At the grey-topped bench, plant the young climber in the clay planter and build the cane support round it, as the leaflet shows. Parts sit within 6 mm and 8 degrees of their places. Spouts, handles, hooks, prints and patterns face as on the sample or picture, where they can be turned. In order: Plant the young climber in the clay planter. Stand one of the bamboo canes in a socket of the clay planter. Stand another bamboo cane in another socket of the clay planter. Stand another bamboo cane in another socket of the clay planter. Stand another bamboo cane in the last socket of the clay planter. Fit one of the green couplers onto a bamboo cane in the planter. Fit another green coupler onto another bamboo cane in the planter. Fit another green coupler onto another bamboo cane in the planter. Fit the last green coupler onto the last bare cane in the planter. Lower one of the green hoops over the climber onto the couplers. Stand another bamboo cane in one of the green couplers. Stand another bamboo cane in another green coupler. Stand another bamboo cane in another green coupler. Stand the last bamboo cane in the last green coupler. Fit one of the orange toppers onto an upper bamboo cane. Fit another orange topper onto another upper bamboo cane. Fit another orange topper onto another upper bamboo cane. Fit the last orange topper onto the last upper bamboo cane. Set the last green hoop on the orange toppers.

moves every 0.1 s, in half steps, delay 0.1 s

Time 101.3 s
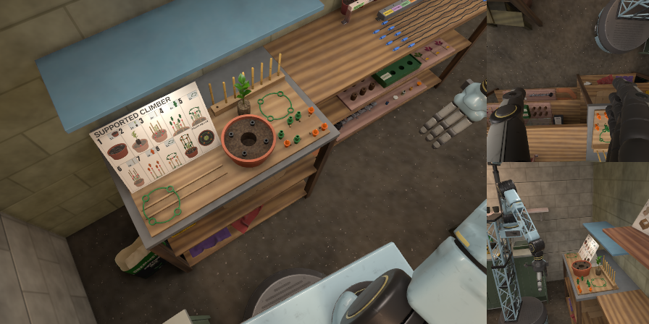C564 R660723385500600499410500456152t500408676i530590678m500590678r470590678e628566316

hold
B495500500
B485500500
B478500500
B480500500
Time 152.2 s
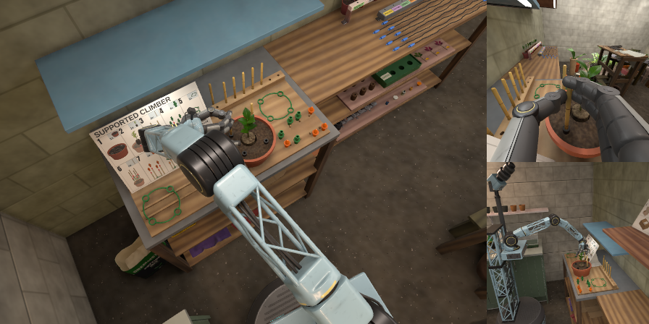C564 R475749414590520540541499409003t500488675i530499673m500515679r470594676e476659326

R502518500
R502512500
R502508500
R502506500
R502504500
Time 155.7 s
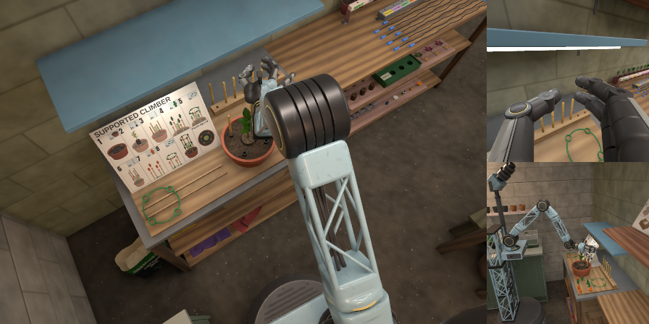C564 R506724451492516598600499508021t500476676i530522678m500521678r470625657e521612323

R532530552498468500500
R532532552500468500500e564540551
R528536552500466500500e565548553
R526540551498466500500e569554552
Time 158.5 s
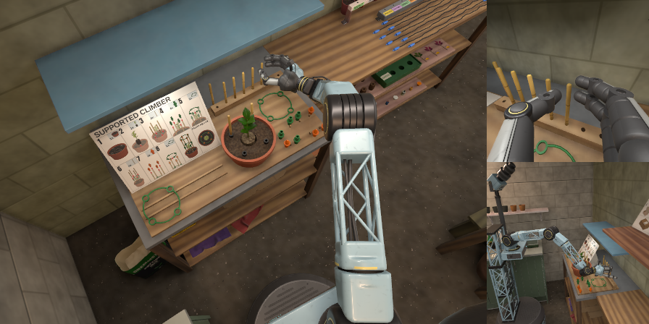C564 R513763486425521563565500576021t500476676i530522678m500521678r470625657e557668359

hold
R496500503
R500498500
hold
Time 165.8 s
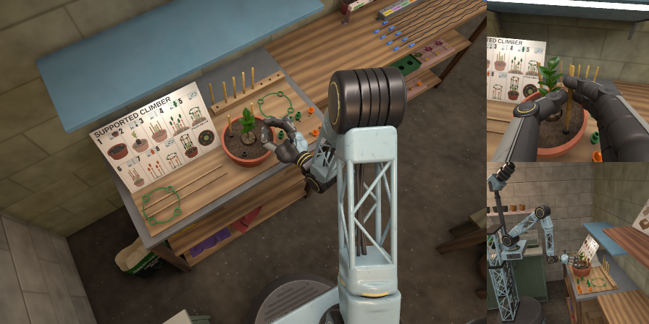C564 R514750403441519578579498561004t500490675i530500673m500517679r470594676e550622338

R500510500
R502506500
R502502500
hold
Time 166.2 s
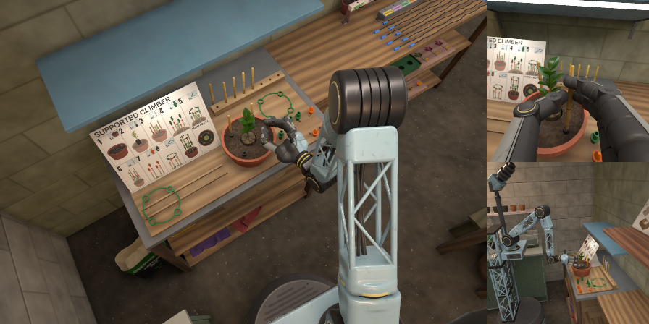C564 R514750403441520578580498561004t500490675i530500674m500517679r470594676e550621337

hold
R500502500t500509496m500488496
R500500500t500503499m500496499
R500498500t500499500m500501500
R502496498i500501500
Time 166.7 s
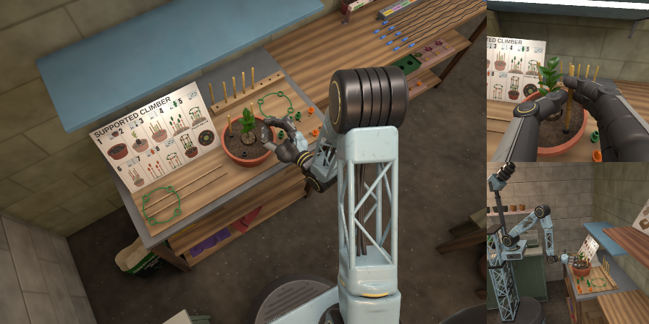C564 R514749403441520578580498561006t500489676i530500674m500518680r470594676e550620337

R512492484t500499500i500502500
R524490472m500500499
R533492477500498500500t500497499i500504500m500503499
R538496494500496500500t500492500i500512502m500505499r500513494
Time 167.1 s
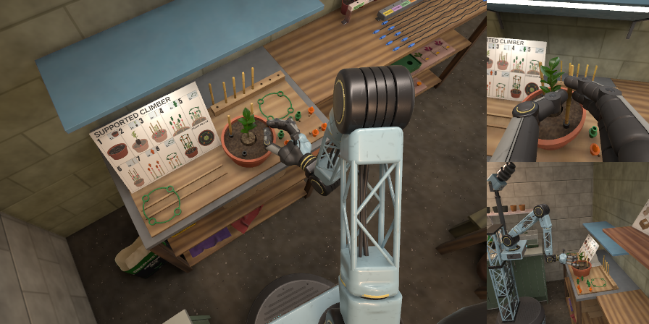C564 R518748399441521578579498561008t500487675i530503674m500519679r470594676e553618335

R552500520500494500500t500490500i500516503m500506499r500520489
R561504543500492502500t500491501i500514504m500503500r500519489
R553512571500490502500i500509502m500501500r500514490e532528521
R531518594500490500500m500498500r500511491
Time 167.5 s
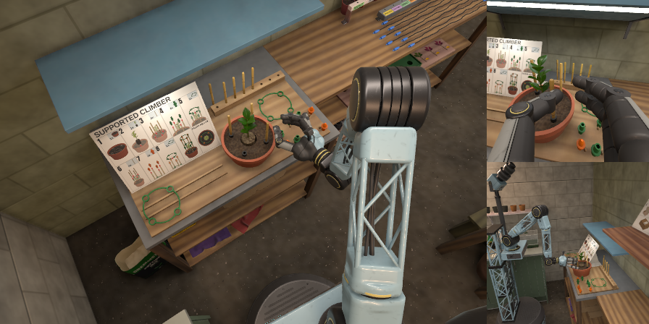C564 R529749407436520575576499565023t500478676i530519678m500524678r470617664e560621338

R502522605500490500500r500505496
R488522605500490500500r500505496
R476522605500492500500i500501501r500505496
R465522604500494500500r500504497e481550531
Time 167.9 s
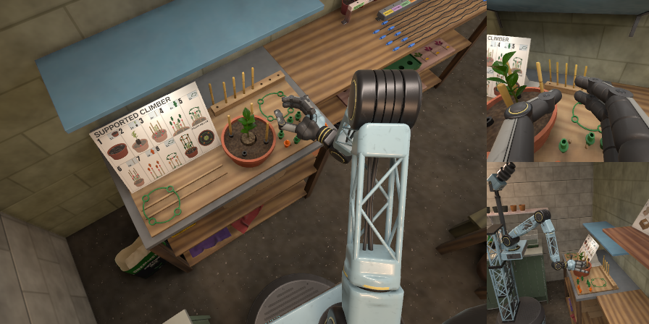C564 R528754430430520569570499571022t500477676i530521678m500522678r470622659e561631344

R457522604498494500500i500501500e474552530
R455522602498494498500
R457520602500494498500
R457518600500494500500
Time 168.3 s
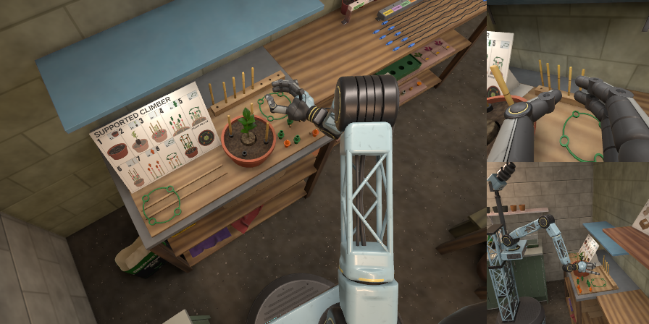C564 R519758452426521564566500576022t500477676i530522678m500522678r470624658e557644351

R459516599500494500500
R466514596500494500500
R477510576
R488506552500500500500
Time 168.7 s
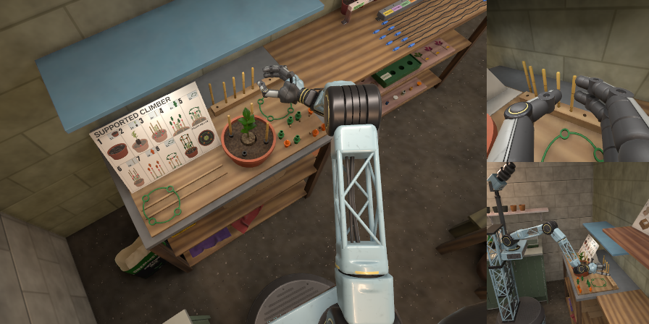C564 R513761470423521560561500579022t500476676i530522678m500522678r470624658e556655356

R494500527
hold
hold
hold
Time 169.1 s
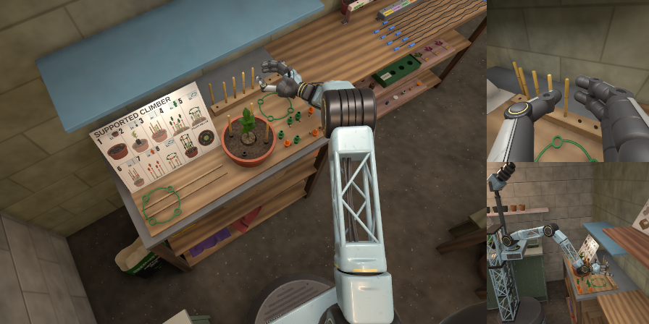C564 R512762475423521560562500579022t500476676i530522678m500522678r470624658e555661357

hold
hold
hold
R487502508
R474506516
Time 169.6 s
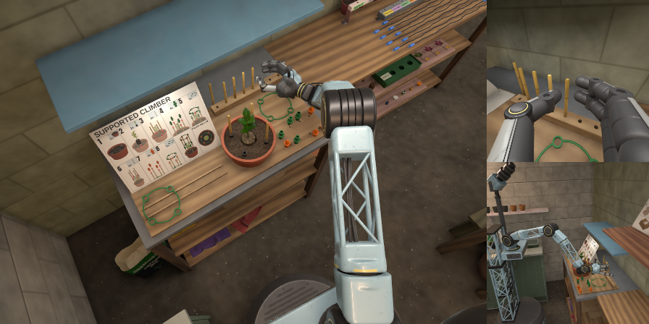C564 R511762476423520561562500579022t500476676i530522678m500522678r470624658e555661357

R467510519
R469508519
R474504518
R478504516
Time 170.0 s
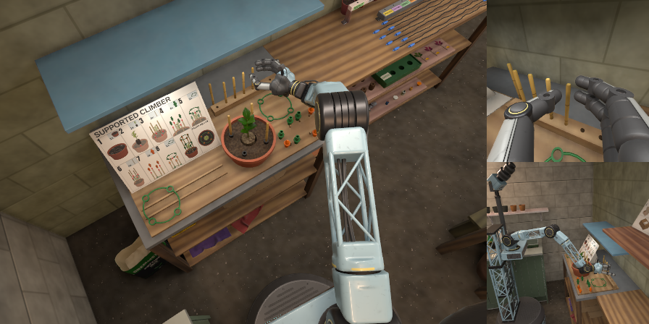C564 R504763480423521560562500579022t500476676i530522678m500522678r470624658e552665358

R487504508
hold
hold
hold
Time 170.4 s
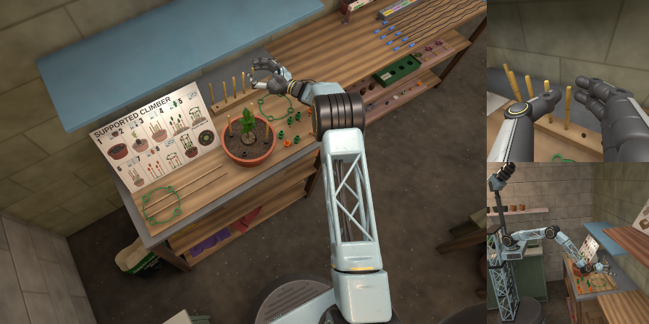C564 R502764481423521561562500579022t500476676i530522678m500522678r470624658e551667359

hold
Rt500504500i500497500m500496500
Rt500505500i500495500m500495500
Rt500505500m500495500
Rt500505500i500495500m500495500
Rt500505500i500495500m500495500
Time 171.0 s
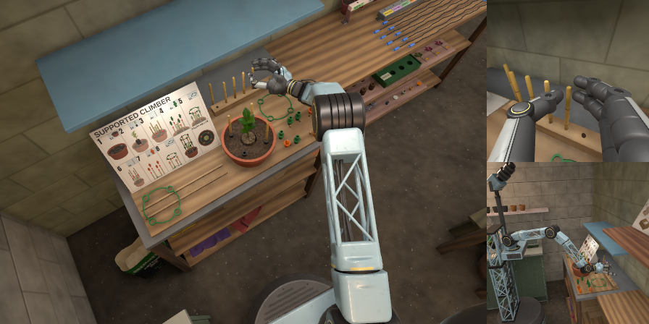C564 R502764481423521561562500579013t500480676i530518678m500517678r470624658e551667359

Rt500505500i500495500m500495500
Rt500502500i500495500m500498500
Rt500500499i500495500m500500499
Ri500495500
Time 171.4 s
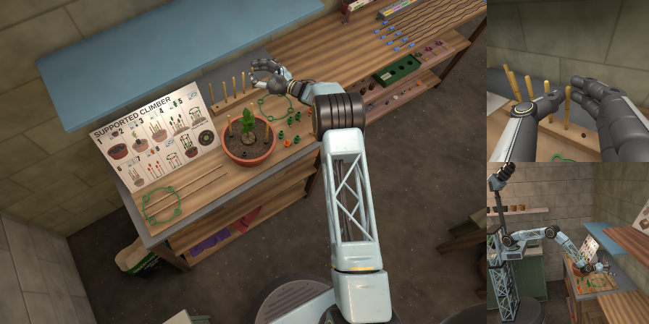C564 R502764481423521561562500579007t500484676i530512678m500514679r470624658e551667359

Rt500504499i500499500m500496499
Rt500509497i500496498m500492498r500498501
Rt500514495i500493496m500488496r500494505
R500488500t500514494i500492496m500487495r500492507
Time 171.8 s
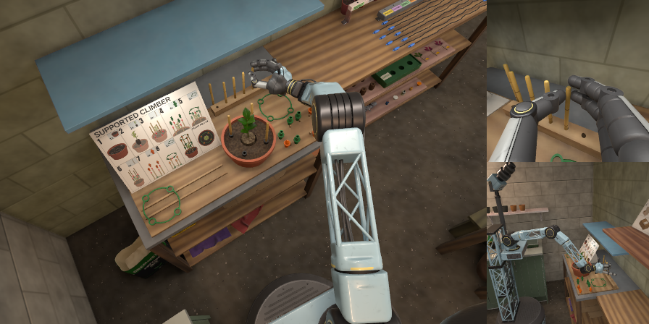C564 R502764481423521561562500579005t500486675i530507677m500514679r470620661e551667359

R500470500m500486494r500493505
R500452500t500512495m500485494r500494504
R500442498498502498500m500484494r500495504e490450485
R498432486498504498500r500493504e486432478
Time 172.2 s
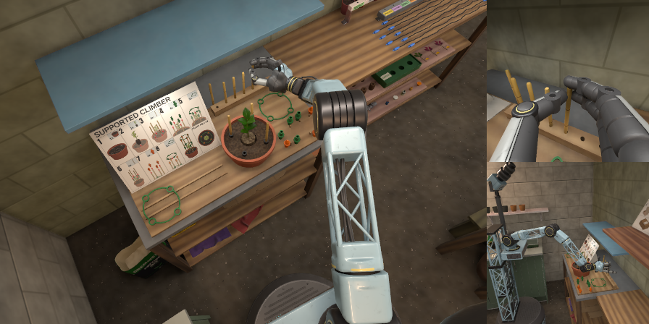C564 R503757481423521561562500578004t500488675i530501674m500515679r470611668e550659357

R495424464500506500500e487412468
R489426443500508500500
R481432426500508500500t500511495r500495503
R473440415500508500500r500494503
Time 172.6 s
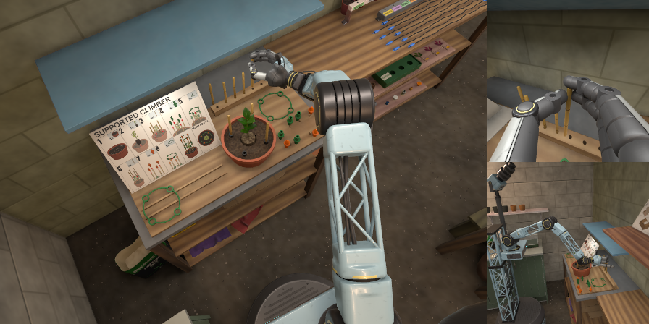C564 R501741473427521565566500575004t500488675i530500674m500515679r470604672e547638348

R470446410500508500500
R464452408500508500500
R458456409502506500500r500497501
R452460410502508500500e467432442
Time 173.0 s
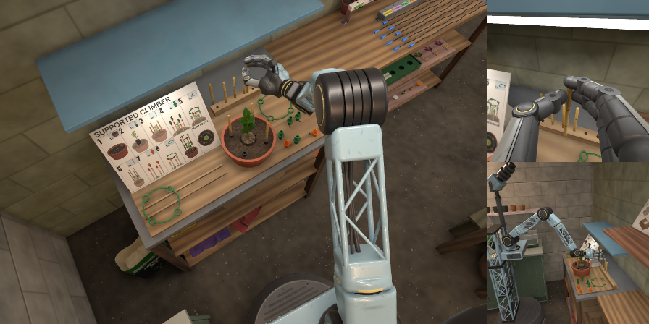C564 R496731456431521569571500571004t500488675i530500674m500515679r470598675e544624339

R448462411500508500500r500497501e460436439
R444464411500510500500
R442466414500510500500
R441468416500512500500
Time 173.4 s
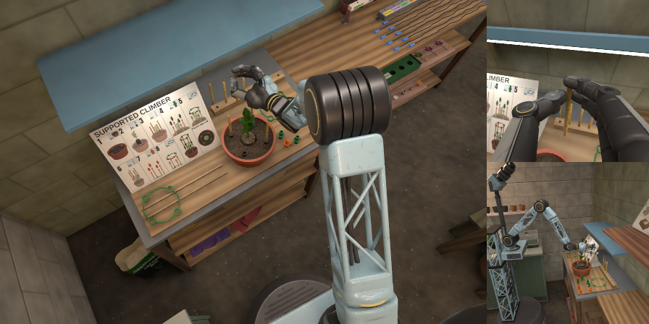C564 R484722435437520575576500565004t500488675i530500674m500515679r470595676e534607322

R439470416500516500500
R441478416500520498500e445460432
R449484419500522498500e444468436
R470496422500524500500e449476443
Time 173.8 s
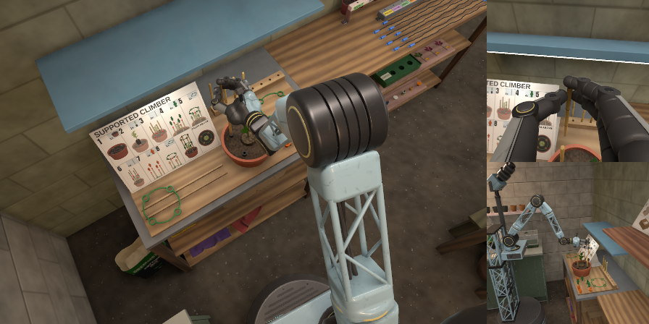C564 R471716417447521582584499555004t500488675i530500674m500515679r470595676e524598308

R495508426500528500500
R524522430500530498500
R551532436500532498500t500510496m500483493
R566540445500528498500
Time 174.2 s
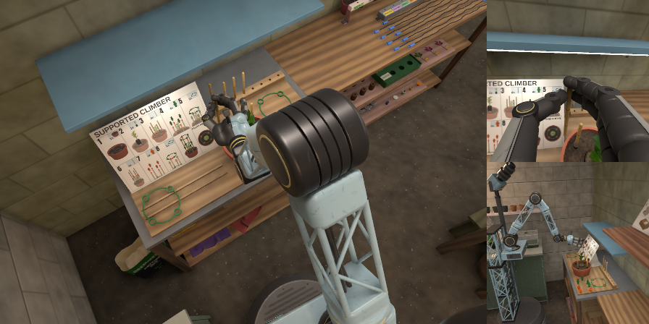C564 R473718401465521591593499537004t500488675i530500674m500515679r470595676e516595300

R568542457500524500500
R562540468502520500500
R551536476502516500500
R536534484500512500500
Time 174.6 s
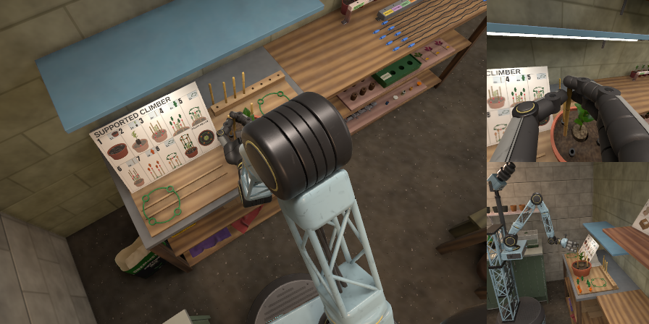C564 R487726392480521596598498521004t500488675i530500674m500515679r470595676e512599304

R521532491500510500500
R510524497
R502510500
hold
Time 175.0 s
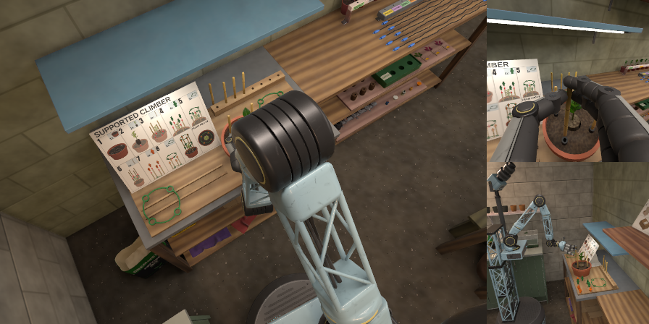C564 R491732390485521597599498516004t500488675i530500674m500515679r470595676e509603307

hold
R500500500
hold
hold
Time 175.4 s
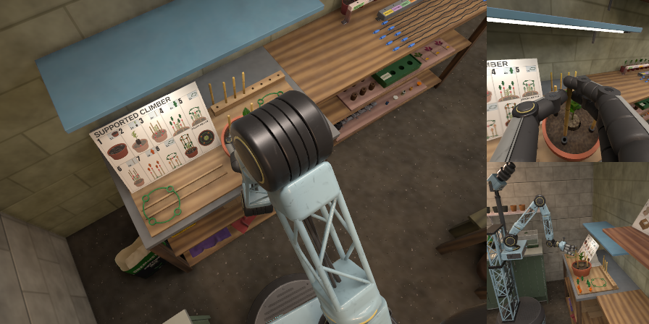C564 R491732390485521597599498516004t500488675i530500674m500515679r470595676e509603307

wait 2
R500508500
R502518498
R500526500m500482493
R500528500
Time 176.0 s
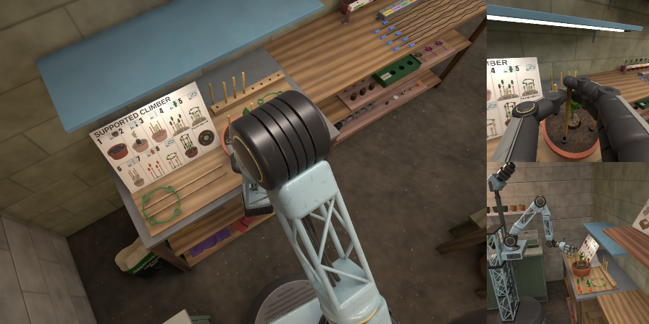C564 R491735390485521597599498516004t500488675i530500674m500515679r470595676e507606310

R500524500
R502518500
R502514500
R500510500
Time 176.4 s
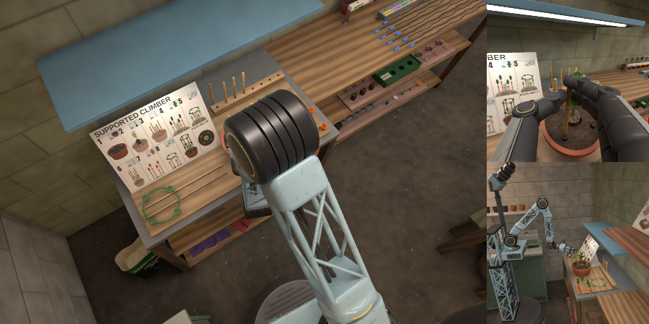C564 R491739390485521597599498516004t500488675i530500674m500515679r470595676e506610313

R500508500
hold
hold
hold
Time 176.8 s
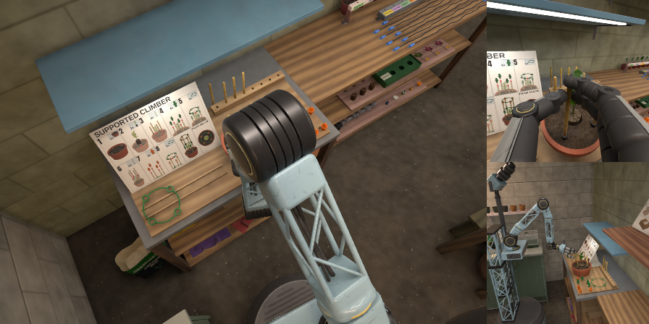C564 R491740390485521597599498516004t500488675i530500674m500515679r470595676e505610314

R500510500
R500520500
R500526500
R500530500e482524513
R500532500
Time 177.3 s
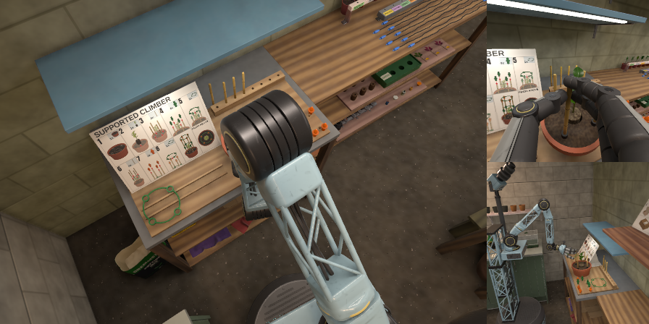C564 R491743390485520597599498516004t500488675i530500674m500515679r470595676e503614316

R500532498
R500534500
R500534500m500481492
R500526500
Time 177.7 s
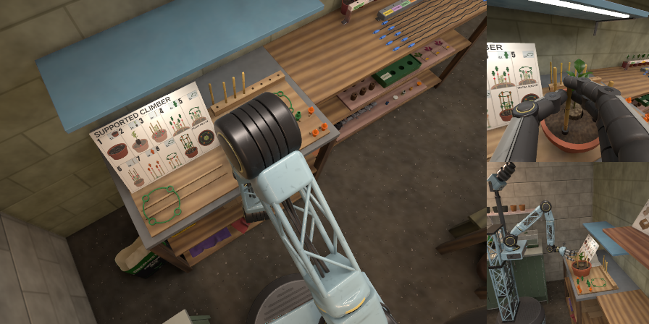C564 R491749390485520597599498516004t500488675i530500674m500515679r470595676e501619319

R500522500t500513494m500485494
R500522500
hold
R500516500
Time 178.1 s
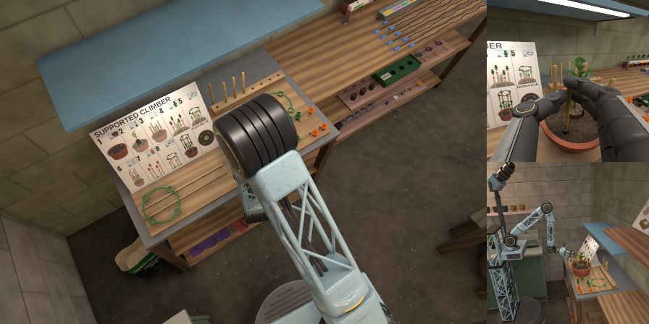C564 R491750390485519597599498516003t500488675i530500673m500515679r470595676e500621320

R500510500
R500506500
R502504500
hold
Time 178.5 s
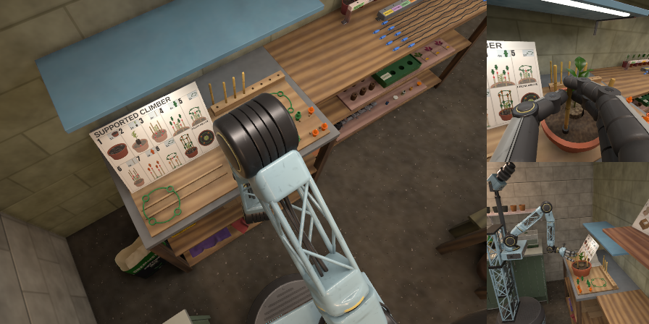C564 R491749390485520597599498516004t500488675i530500673m500515679r470595676e500620319

R500504500
R500504500
hold
R500506500
R500514500
R502524500
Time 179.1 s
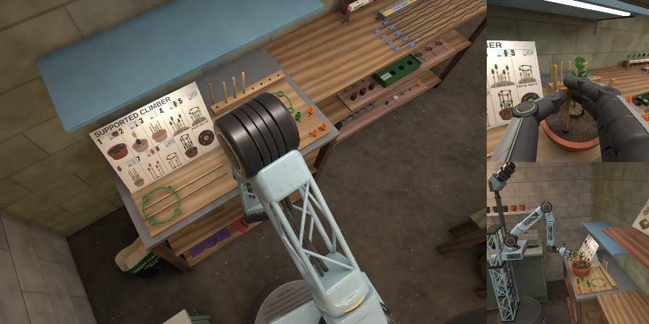C564 R491749390485520597599498516004t500488675i530500673m500515679r470595676e500620320

R502526500
R500528500
hold
hold
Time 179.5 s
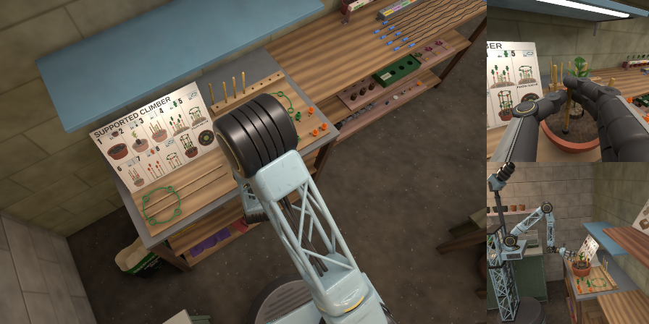C564 R491750390485519597599498516003t500488675i530500673m500515679r470595676e500621321

R502522502
R502514500
R500508500
R500504500
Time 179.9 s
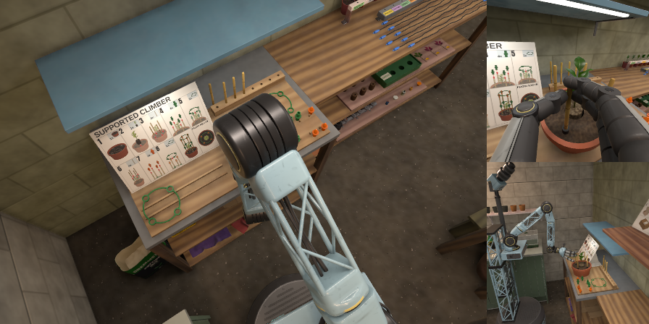C564 R491750390485519597599498516003t500488675i530500673m500515679r470595676e500621320

hold
hold
R500504502t500506497m500492497
R500502502t500501500m500499500
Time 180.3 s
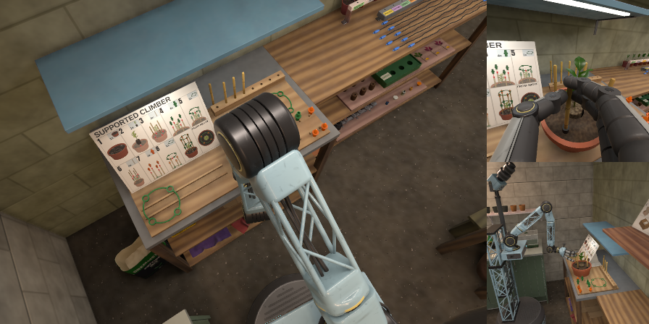C564 R491749390485520597599498516004t500488675i530500673m500516679r470595676e501619319

R502498500t500499500i500501500m500501500
R502494498
R502492488t500499500i500502500
R504492473i500502500m500501499
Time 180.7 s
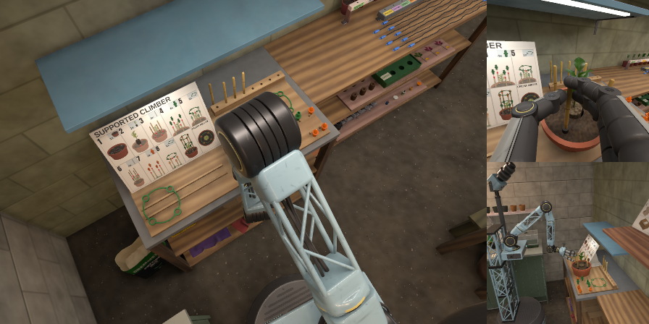C564 R491748389485521597599498516007t500486675i530501673m500517679r470595676e501618318

R505490465498500500500t500495500i500506501m500504500r500502499
R505488465494502499500t500491500i500514503m500507500r500515492
R508482471488502498500i500515503m500504499r500517491
R509478480486502498500t500494500i500512503m500501499r500516490
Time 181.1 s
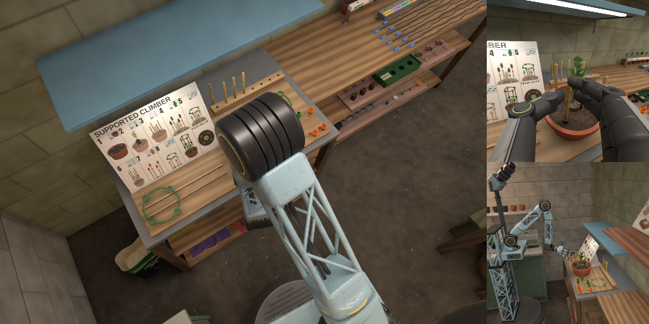C564 R492746382486524596599498515017t500481675i530511675m500522679r470603672e502615316

R509486491490500500500i500507502r500515489
R504496497496500499500i500504501r500513491
hold
Ri500502500r500505496
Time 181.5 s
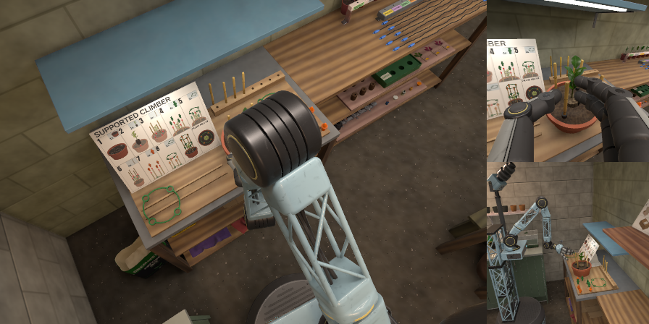C564 R494744380487530594599498515022t500477675i530520678m500522678r470622659e506607310

R500500500t500499501i500502501
Rt500490504i500515504m500510503
Rt500470507i500547505m500532506
Rt500445503i500577493m500549503
